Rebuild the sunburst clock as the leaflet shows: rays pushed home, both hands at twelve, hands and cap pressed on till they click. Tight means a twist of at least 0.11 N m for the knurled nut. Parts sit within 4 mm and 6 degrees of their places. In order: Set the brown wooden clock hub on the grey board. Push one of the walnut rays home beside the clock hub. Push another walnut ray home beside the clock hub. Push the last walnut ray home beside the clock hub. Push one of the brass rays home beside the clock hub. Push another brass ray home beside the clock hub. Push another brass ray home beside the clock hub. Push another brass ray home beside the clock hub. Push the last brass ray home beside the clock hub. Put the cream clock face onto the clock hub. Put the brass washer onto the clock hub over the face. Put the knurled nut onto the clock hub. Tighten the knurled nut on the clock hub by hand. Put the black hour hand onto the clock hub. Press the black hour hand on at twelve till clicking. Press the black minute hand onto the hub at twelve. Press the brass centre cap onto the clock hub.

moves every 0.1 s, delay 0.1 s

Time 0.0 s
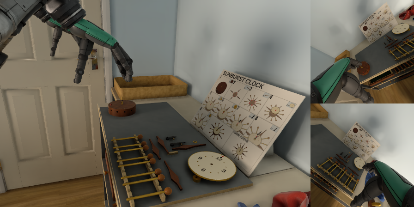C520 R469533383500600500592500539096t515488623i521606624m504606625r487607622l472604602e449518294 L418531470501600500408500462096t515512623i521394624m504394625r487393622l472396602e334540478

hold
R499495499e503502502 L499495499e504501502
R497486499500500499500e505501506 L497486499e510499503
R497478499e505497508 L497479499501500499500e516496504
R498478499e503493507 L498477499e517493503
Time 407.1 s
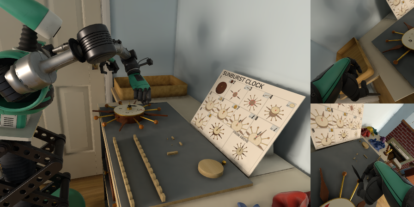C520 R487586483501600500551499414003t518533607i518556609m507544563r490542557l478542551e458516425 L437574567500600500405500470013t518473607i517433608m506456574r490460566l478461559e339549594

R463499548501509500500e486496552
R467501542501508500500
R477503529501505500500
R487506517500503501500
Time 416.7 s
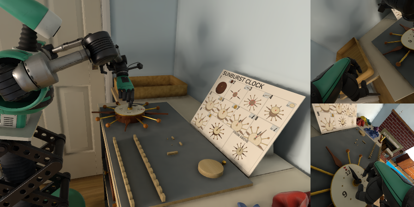C520 R472594501500600498538498408013t517527607i517567608m507543573r490540563l478540558e455524446 L437574567500600500405500470013t518473607i517433608m506456574r490460566l478461559e339549594

R500495500r500500502l501500501e497494501
R500487500r500500502l501499501e495488499
R504480496m500500501r500500502e495484495
R510478489500498500500e497482487
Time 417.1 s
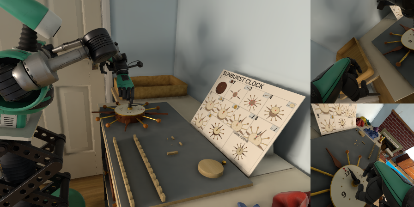C520 R473590501500600498538498408013t517527607i517567608m507543574r490540565l479539560e454520445 L437574567500600500405500470013t518473607i517433608m506456574r490460566l478461559e339549594

R521482478500496500500e502484476
R533491466500493500500e508490464
R541498457500492500500e510494457
R544500453500492500500e508495455
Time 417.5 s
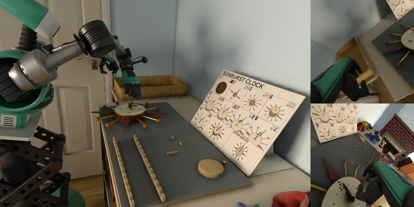C520 R482585491500600498545499410013t517527607i517567608m507543574r490540566l479539560e455515437 L437574567500600500405500470013t518473607i517433608m506456574r490460566l478461559e339549594

R544500454500492500500
R543500454500491500500
R543499454500491500500
R544500454500492500500
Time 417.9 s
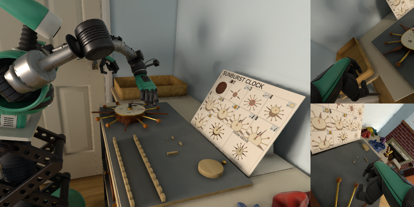C520 R500585472500600499555499417013t517527607i517567608m507543574r490540566l479539560e457515419 L437574567500600500405500470013t518473607i517433608m506456574r490460566l478461559e339549594

R544500454500492500500
R544500454500492499500
R544499454500491499500
R544500454500491499500e499516468
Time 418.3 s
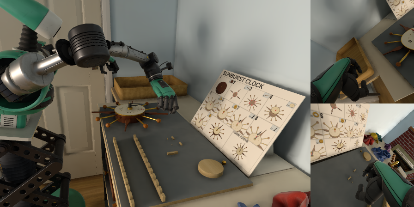C520 R517585453500600499565500424013t517527607i517567608m507543574r490540566l479539560e457518403 L437574567500600500405500470013t518473607i517433608m506456574r490460566l478461559e339549594

R544500454500492500500e500520472
R544500454500492500500
R544501454500492499500
R544500455500492499500
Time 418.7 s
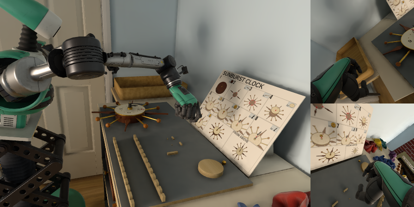C520 R535585434499600499573500432013t517527607i517567608m507543574r490540566l479539560e456524392 L437574567500600500405500470013t518473607i517433608m506456574r490460566l478461559e339549594

R544500455500491499500
R544500454501491499500e503510497
R540507458501492499500e505511503
R534520466500494499500
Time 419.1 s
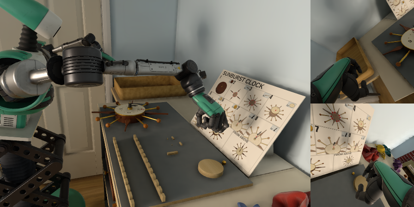C520 R552586414499600500581501442013t517527607i517567608m507543574r490540566l479539560e457529388 L437574567500600500405500470013t518473607i517433608m506456574r490460566l478461559e339549594

R523533478500496499500
R511542490
R504540498
R501530501
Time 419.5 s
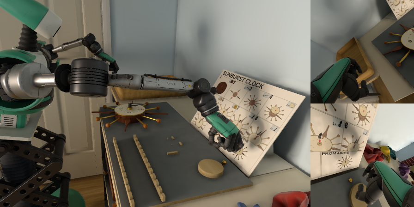C520 R560601406499600500584501446013t517527607i517567608m507543574r490540566l479539560e460539391 L438574567500600500405500470013t518473607i517433608m506456574r490460566l478461559e339549594

R500517501
hold
hold
hold
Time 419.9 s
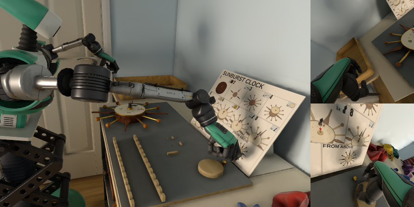C520 R560606406500600500584500445013t517527607i517567608m507543574r490540566l479539560e460541391 L437574567500600500405500470013t518473607i517433608m506456574r490460566l478461559e339549594

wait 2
R504505504t500502499i500498499
R508510507t500504498i501496498m500500498r500500498l500501498
R508513508500499500500t500501499i500498499m499500500r500501500l500500499
R505513505t500500501i500500501r500500501l500501500
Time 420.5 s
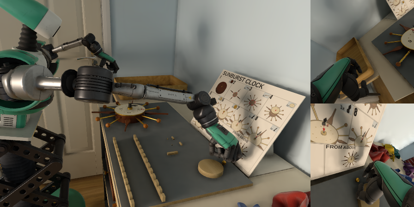C520 R562609408500600500584500446009t517529605i518564607m507543573r490540565l479539559e461542394 L437574567500600500405500470013t518473607i517433608m506456574r490460566l478461559e339549594

R502512502l500500501
R501509501i500501501
R500506500
hold
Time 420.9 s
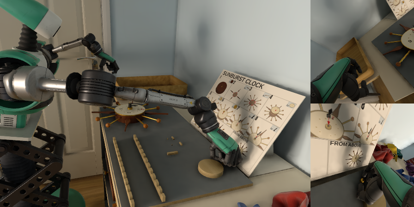C520 R563613409500600500584500446010t517529607i518565608m506543574r490540566l479539560e463546397 L437574567500600500405500470013t518473607i517433608m506456574r490460566l478461559e339549594

hold
R500501499
hold
R500501500
Ri499501500
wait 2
R500499500t500505500i500496501
R500498499
